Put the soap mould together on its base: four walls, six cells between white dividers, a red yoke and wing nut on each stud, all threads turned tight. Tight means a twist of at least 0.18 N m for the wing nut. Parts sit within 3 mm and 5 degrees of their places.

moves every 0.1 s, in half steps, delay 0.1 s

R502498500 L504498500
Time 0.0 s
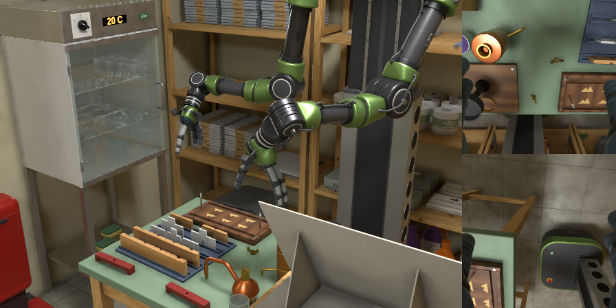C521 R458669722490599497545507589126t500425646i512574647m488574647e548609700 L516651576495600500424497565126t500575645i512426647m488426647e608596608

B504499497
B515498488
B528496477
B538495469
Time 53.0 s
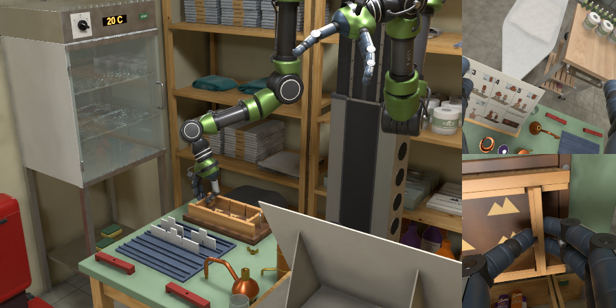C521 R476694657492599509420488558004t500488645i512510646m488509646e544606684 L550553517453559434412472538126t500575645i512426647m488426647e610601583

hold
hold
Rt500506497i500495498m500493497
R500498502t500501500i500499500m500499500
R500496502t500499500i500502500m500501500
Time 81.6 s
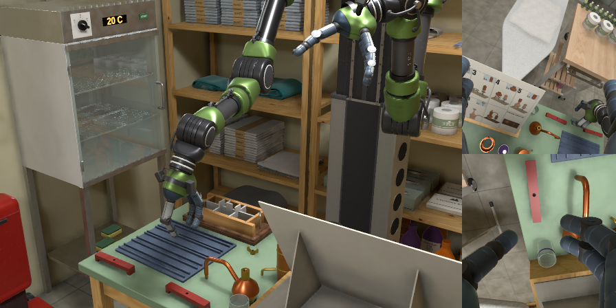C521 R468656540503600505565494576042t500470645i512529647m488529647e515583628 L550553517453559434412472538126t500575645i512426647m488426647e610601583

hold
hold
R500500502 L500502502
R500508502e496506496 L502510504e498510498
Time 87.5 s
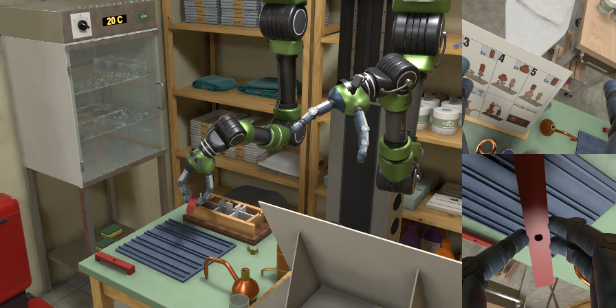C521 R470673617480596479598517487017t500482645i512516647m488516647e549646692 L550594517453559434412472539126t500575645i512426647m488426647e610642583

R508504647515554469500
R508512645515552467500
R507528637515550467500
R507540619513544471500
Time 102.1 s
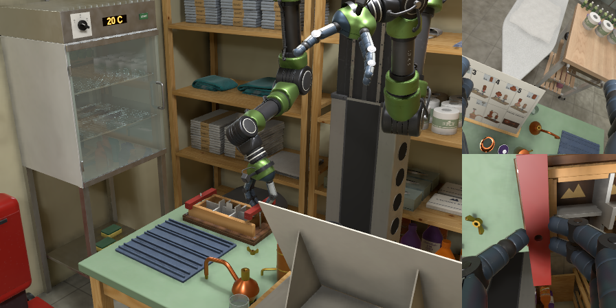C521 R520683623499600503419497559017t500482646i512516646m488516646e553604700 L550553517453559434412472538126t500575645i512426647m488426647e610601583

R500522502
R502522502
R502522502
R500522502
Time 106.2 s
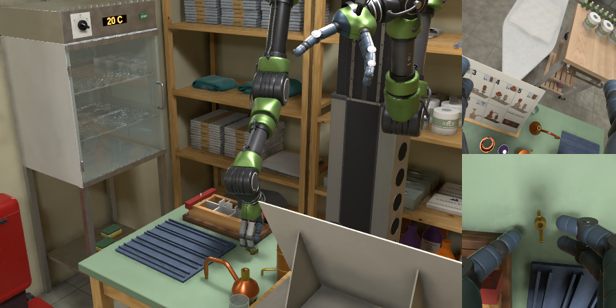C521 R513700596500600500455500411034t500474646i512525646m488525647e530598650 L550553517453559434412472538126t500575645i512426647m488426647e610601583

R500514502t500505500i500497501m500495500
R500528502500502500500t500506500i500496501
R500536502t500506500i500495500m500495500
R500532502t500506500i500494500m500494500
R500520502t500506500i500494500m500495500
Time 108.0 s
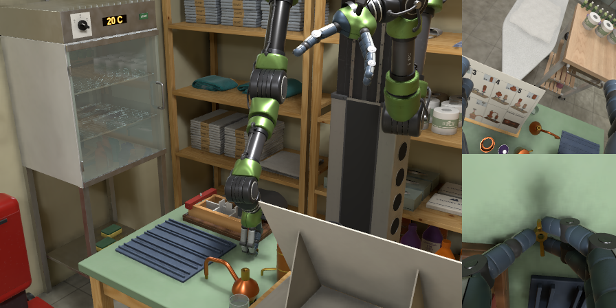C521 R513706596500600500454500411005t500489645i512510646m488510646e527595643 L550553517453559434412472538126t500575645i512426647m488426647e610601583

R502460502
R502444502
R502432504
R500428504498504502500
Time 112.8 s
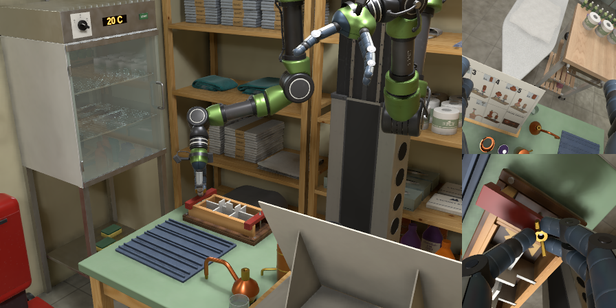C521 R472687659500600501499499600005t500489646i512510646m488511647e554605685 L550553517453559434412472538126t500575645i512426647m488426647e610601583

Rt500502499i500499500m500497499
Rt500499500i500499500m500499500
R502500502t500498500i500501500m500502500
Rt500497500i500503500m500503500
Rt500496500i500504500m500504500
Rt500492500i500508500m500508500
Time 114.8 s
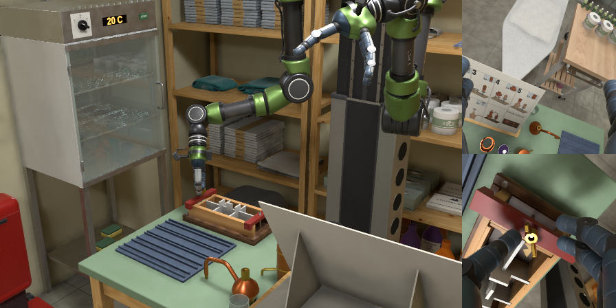C521 R470686662500600501499499600034t500474646i512525646m488525647e553605684 L550553517453559434412472538126t500575645i512426647m488426647e610601583

R490500541
R508500543
R527500535t500503499
R540500522t500504499
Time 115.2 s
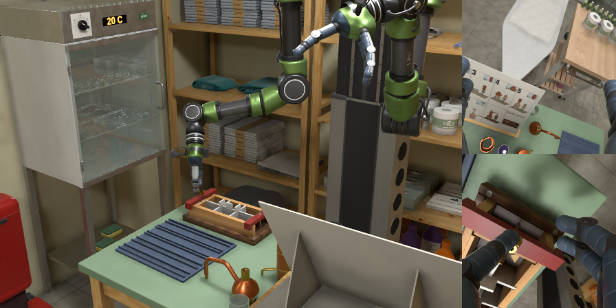C521 R469686668500600500499500600038t500471646i512525646m488525647e551605683 L550553517453559434412472538126t500575645i512426647m488426647e610601583

R546500504500500498500t500505499
R546500484
R533500467
R516500457
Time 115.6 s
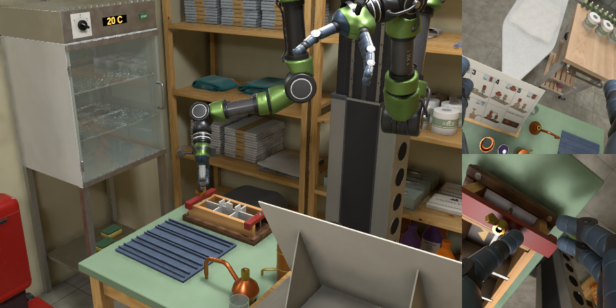C521 R475686669500600501499499600031t500477645i512525646m488525647e556605683 L550553518453559434412472539126t500575645i512426647m488426647e610601583

R496500457
R475500466t500496501
R461500482t500495501
R456500502t500495501
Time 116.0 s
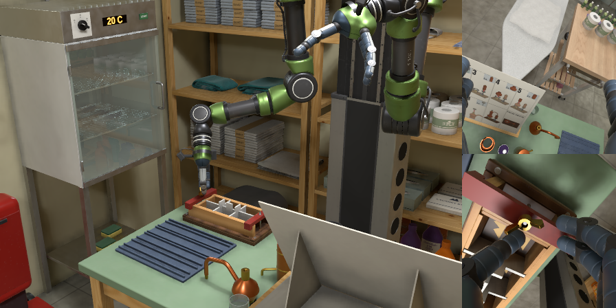C521 R474686662501600501499499600031t500477645i512525646m488525647e556605684 L550553517453559434412472538126t500575645i512426647m488426647e610601583

R462500521
R475498536t500498500
R492498543
R512498543
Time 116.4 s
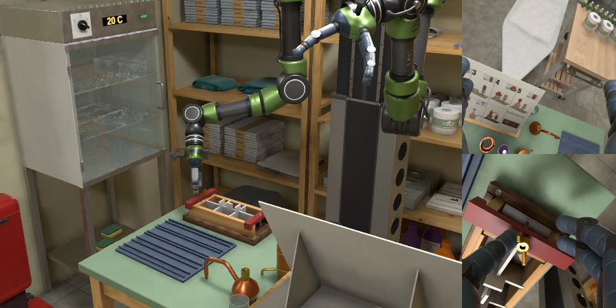C521 R468686665501600500499500600038t500470646i512525646m488525647e550605684 L550553517453559434412472538126t500575645i512426647m488426647e610601583

R529500533t500503499
R542500518t500505499
R546500500t500506499
R544500480t500505500
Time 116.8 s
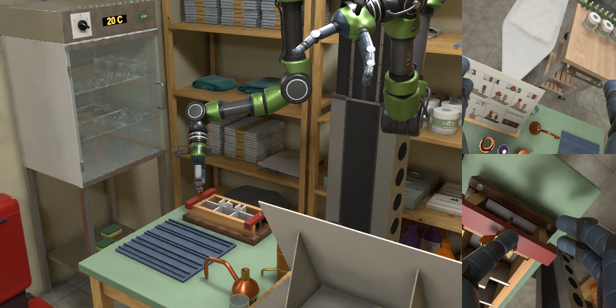C521 R471686670500600500499500600037t500472645i512525646m488525647e553605683 L550553517453559434412472538126t500575645i512426647m488426647e610601583

R531500467t500503500
R516502457
R494502459
R475502466t500496501
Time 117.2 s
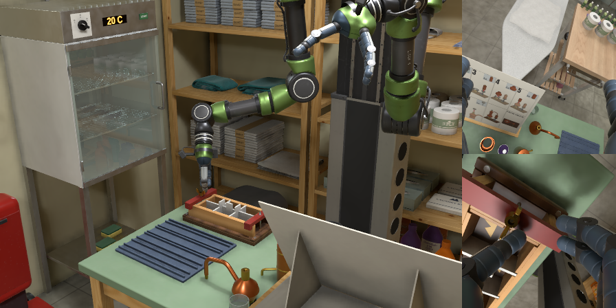C521 R476686665500600501499499600029t500479644i512525646m488525647e558604684 L550553518453559434412472538126t500575645i512426647m488426647e610601583

R461500482t500495501
R458500502t500494501
R462498523t500495501
R476498538
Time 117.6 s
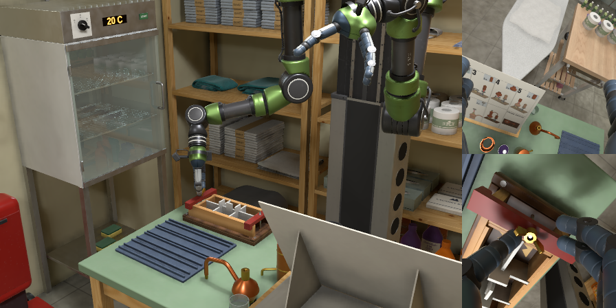C521 R470686662501600501498499600035t500473645i512525646m488525647e553605684 L550553517453559434412472538126t500575645i512426647m488426647e610601583

R496500544
R516500544t500502500
R531500531t500504500
R543500516
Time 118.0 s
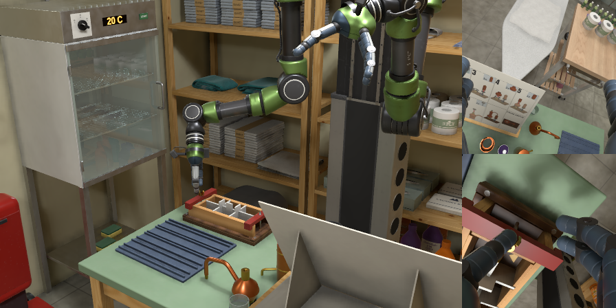C521 R469686669500600500499500600039t500469646i512525646m488525647e551605683 L550553517453559434412472538126t500575645i512426647m488426647e610601583

R549502497t500506499
R544500478
R529500465t500503499
R512500457
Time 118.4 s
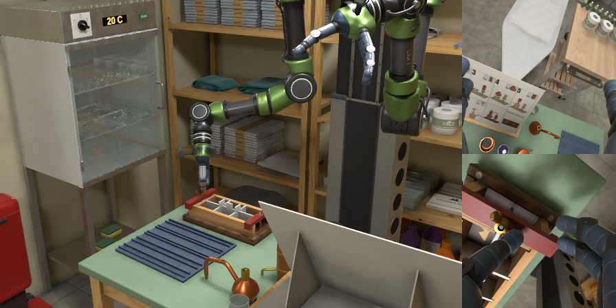C521 R475686668500600501499499600031t500477645i512525646m488525647e557605683 L550553518453559434412472539126t500575645i512426647m488426647e610601583

R490502459t500498500
R471502469t500496501
R459500486t500494501
R457500506t500494501
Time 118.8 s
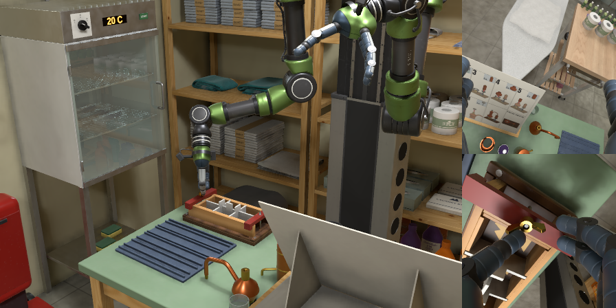C521 R473686662501600501499499600030t500478645i512525646m488525647e556605684 L550553517453559434412472538126t500575645i512426647m488426647e610601583

R464498525t500495501
R480498540
R500498544
R518500542t500502500
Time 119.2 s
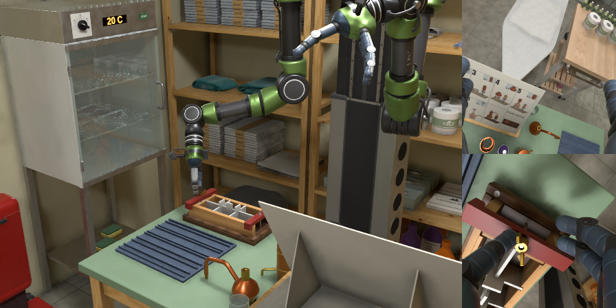C521 R468686666501600500499500600039t500470646i512525646m488525647e550605684 L550553517453559434412472538126t500575645i512426647m488426647e610601583

R533500529t500504499
R543500514t500506499
R549502495t500507499
R542500476t500505499
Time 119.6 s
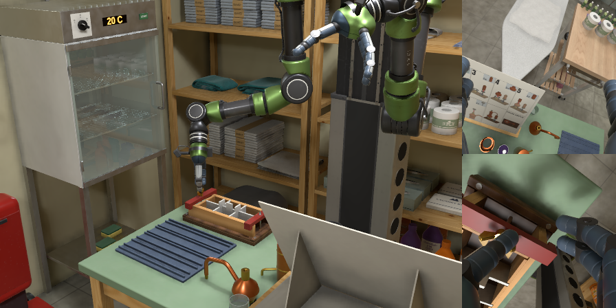C521 R472686670500600500499500600036t500472646i512525646m488525647e554605683 L550553517453559434412472538126t500575645i512426647m488426647e610601583

R528500462t500503500
R508502457
R496502461t500498501
Rt500495501
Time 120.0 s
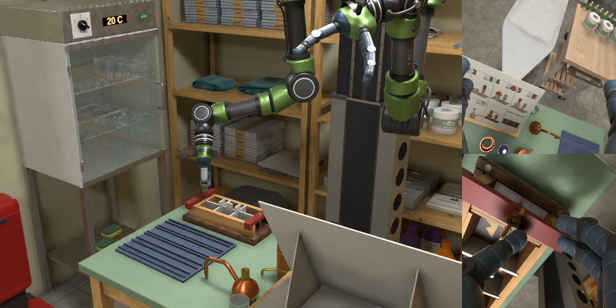C521 R476686665500600501499499600028t500480644i512525646m488525647e558604684 L550553518453559434412472538126t500575645i512426647m488426647e610601583

Rt500494501
Rt500494501
Rt500495501
R502498500
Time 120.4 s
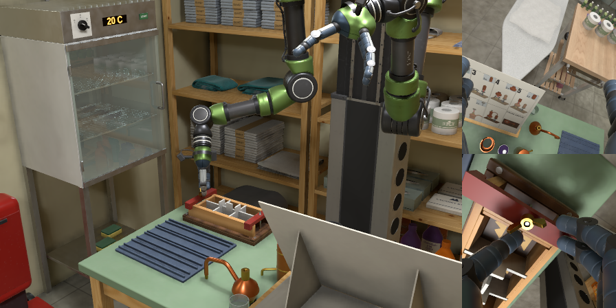C521 R475687662501600501499499600033t500475645i512525646m488525647e556605685 L550553517453559434412472538126t500575645i512426647m488426647e610601583

R498498500
R486500499t500498500
R472500499
R463500505
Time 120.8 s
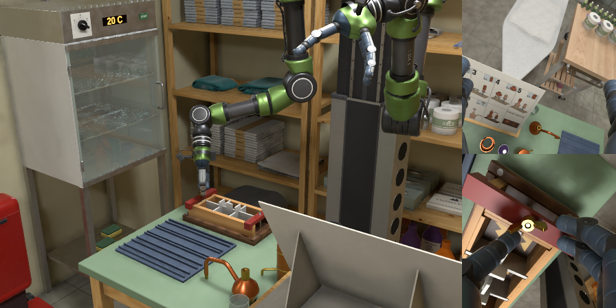C521 R474686662500600501499499600035t500473646i512525646m488525647e556605684 L550553517453559434412472538126t500575645i512426647m488426647e610601583

R464498515
R474498524
R483498531t500501500
R493498529t500503499
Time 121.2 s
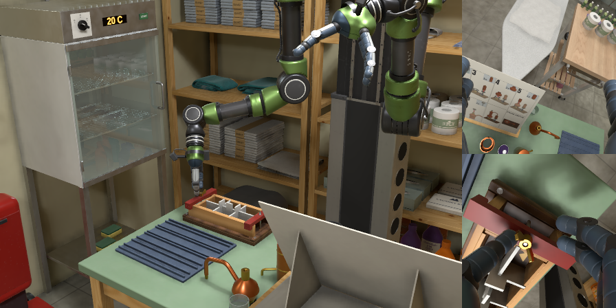C521 R468687664501600500498500600039t500470646i512525646m488525647e551605684 L550553517453559434412472538126t500575645i512426647m488426647e610601583

R499500528t500505499
R504500522t500507499
R506500521t500510499
R507500515t500512498
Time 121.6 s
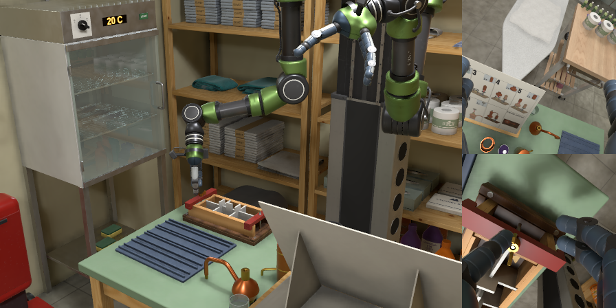C521 R468686667500600500499500600043t500466647i512525646m488525647e550605683 L550553517453559434412472538126t500575645i512426647m488426647e610601583

Rt500514498
Rt500516497
Rt500518496
Rt500519496
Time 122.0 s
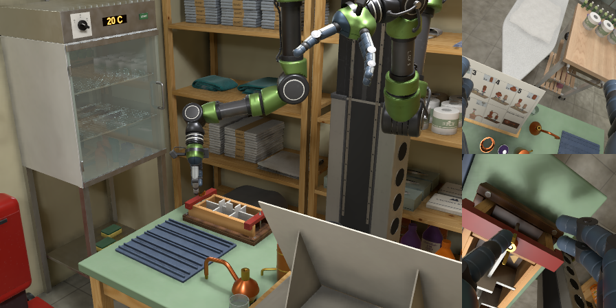C521 R468686668500600500499500600042t500466647i512525646m488525647e550605683 L550553517453559434412472538126t500575645i512426647m488426647e610601583

Rt500520495
Rt500521495
Rt500521495
R505500511t500522494
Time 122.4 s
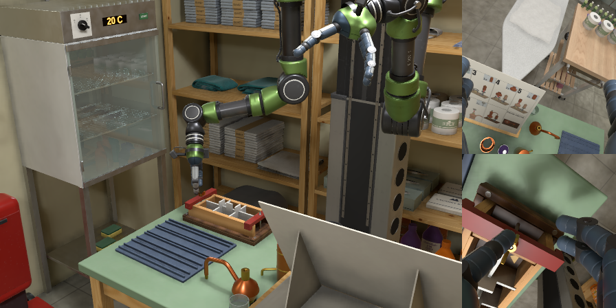C521 R468686668500600500499500600040t500469646i512525646m488525647e550605683 L550553517453559435412472538126t500575645i512426647m488426647e610601583

Rt500522494
Rt500522494
Rt500522494
R503500508t500523493
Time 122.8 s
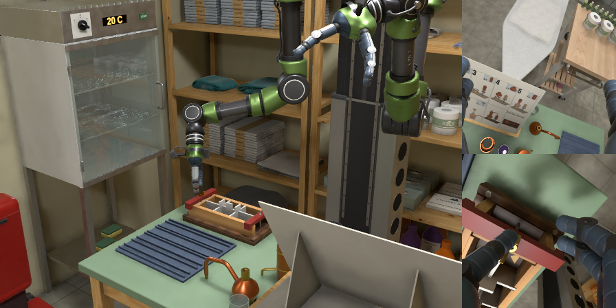C521 R468686668500600500499500600038t500470646i512525646m488525647e551605683 L550553517453559435412472538126t500575645i512426647m488426647e610601583

R500500502t500523493
R496500496t500523493
R497500494t500522493
R499494494
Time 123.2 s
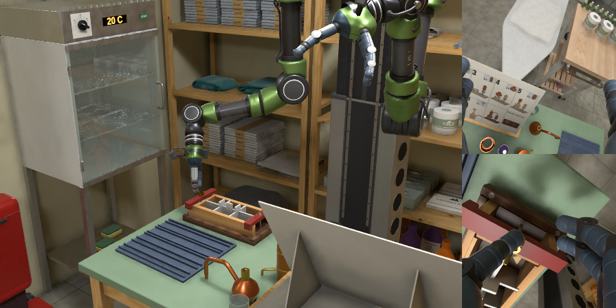C521 R467687666500600500499500600031t500478645i512525646m488525647e550605683 L550553517453559435412472538126t500575645i512426647m488426647e610601583

R500484500t500515494
R502466502t500511495
R508446503500498500500t500507497
R523432486495484506500t500491503
